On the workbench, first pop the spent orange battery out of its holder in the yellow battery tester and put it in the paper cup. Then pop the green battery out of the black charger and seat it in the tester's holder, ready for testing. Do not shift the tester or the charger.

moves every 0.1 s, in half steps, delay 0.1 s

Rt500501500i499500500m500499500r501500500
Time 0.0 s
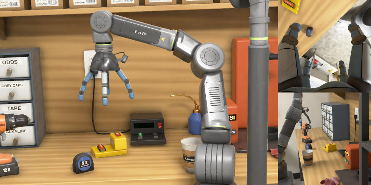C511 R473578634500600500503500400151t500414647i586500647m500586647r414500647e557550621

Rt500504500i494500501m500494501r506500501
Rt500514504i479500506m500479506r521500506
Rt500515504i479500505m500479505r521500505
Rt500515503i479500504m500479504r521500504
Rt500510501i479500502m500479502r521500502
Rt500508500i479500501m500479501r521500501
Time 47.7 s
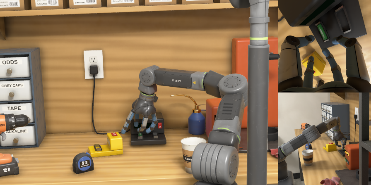C511 R499633719478595522525528407033t500453646i538500647m500501641r435500655e584581649

Rr507500501
Rr508500501
Rr506500500
Rr505500500
Rr505500500
Rr506500499
hold
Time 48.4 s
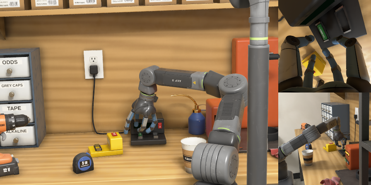C511 R499633719478595522525528407033t500453646i538500647m500501641r446500656e584581649

R500496500r505500499
R502478498r507500499
R505458495r507500499
R506444492r507500498
R508444492r506500498
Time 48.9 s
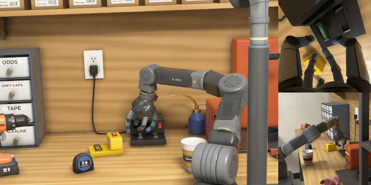C511 R499631719478595522525528407033t500453646i538500647m500501641r455500654e584580648

R505458495r505500498
R503476497r506500498
Rr506500497
Rr506500497
Rr505500497
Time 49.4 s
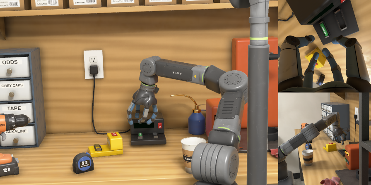C511 R500623718478595522525528407033t500453646i538500647m500501641r465500651e584578647

Rr505500497
hold
Rt500494502i507500502m500512506r494500501
Rt500483504i522500504m500539513r474500505
Rt500471502i538500502m500567509r454500502
Rt500469498i540500498m500572500r451500497
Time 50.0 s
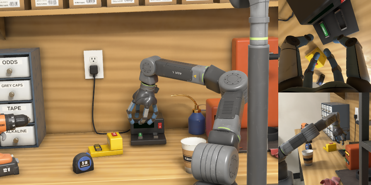C511 R500623718478595522525528407066t500441650i551500650m500523651r457500651e584578647

Ri529500495m500552493
Rt500489497
hold
hold
hold
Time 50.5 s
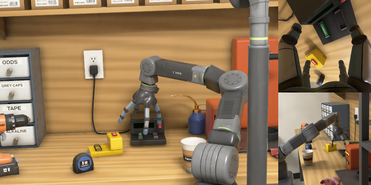C511 R500623718478595522525528407151t500415647i585500647m500585647r415500647e584578647

Rt500505501i497500500m500498499r501500499
Rt500517504i485500504m500487503r512500503
Rt500516504i479500505m500479505r521500505
Rt500514503i479500505m500479505r521500505
Rt500510501i479500503m500479503r521500503
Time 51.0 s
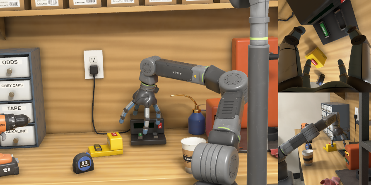C511 R500623718478595522525528407127t500429650i571500650m500571650r429500650e584578647

Rt500508500i482500501m500479501r517500501
Rt500507499i486500500m500479500r513500500
Rt500508499i490500499m500479499r510500499
Rt500510498i492500498m500481498r508500498
Rt500512497i494500498m500482498r507500498
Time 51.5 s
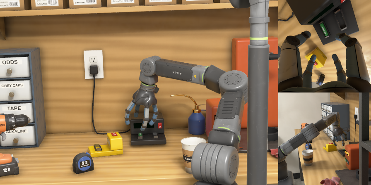C511 R500623718478595522525528407087t500441650i549500652m500544652r450500652e584578647

Ri494500498m500484497r506500498
Ri494500497m500485497r506500497
Ri495500497m500485496r506500497
Ri496500498m500486496
R500502500i498500499m500486496r502500499
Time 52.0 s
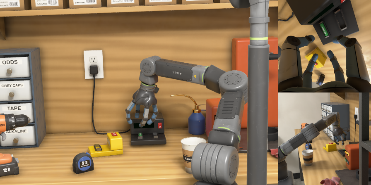C511 R500623718478595522525528407049t500453647i539500647m500517647r461500648e584578647

R497516505500498500500m500487495
R495534507m500490496
R494548510
R494550512500498500500
R496542509
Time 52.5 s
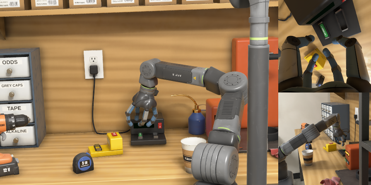C511 R499628719478595522526528407034t500453647i537500647m500502642r462500647e584580648

R495534507500498500500
R497522505
hold
hold
hold
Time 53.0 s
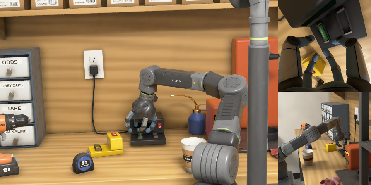C511 R499633720478595522527527408033t500453647i537500647m500501642r462500647e584582650

hold
R501516504
R500530510502498500500
R501538512
R499534513
R500526508
